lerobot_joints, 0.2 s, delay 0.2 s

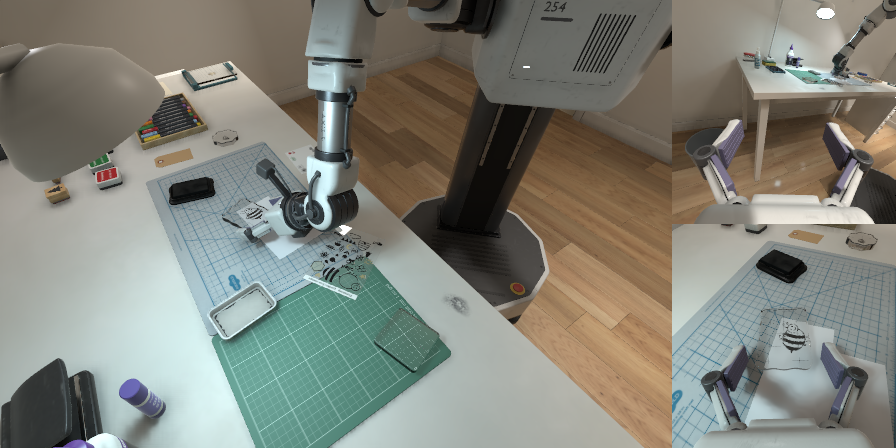R joints 114 22 92 -81 -65 -22, 487 -564 21, -28 -77 -57, -94 33 0, 90. L joints 100 36 62 71 -91 44, 637 367 89, 34 -94 -7, -93 -34 14, 96. Torso joints 554. Camera 934 -298 532, -66 -15 -73, -21 98 -1
{"right_j1.pos": 113.6, "right_j2.pos": 21.9, "right_j3.pos": 92.2, "right_j4.pos": -81.2, "right_j5.pos": -65.2, "right_j6.pos": -22.1, "right_grip.pos": 94, "left_j1.pos": 100.2, "left_j2.pos": 36.0, "left_j3.pos": 61.9, "left_j4.pos": 71.4, "left_j5.pos": -91.4, "left_j6.pos": 44.3, "left_grip.pos": 100, "t1.pos": 554.1}

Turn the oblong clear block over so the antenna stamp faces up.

{"right_j1.pos": 113.8, "right_j2.pos": 22.2, "right_j3.pos": 92.3, "right_j4.pos": -81.2, "right_j5.pos": -64.8, "right_j6.pos": -22.4, "right_grip.pos": 65, "left_j1.pos": 100.2, "left_j2.pos": 36.0, "left_j3.pos": 61.9, "left_j4.pos": 71.4, "left_j5.pos": -91.5, "left_j6.pos": 44.3, "left_grip.pos": 100, "t1.pos": 554.1}
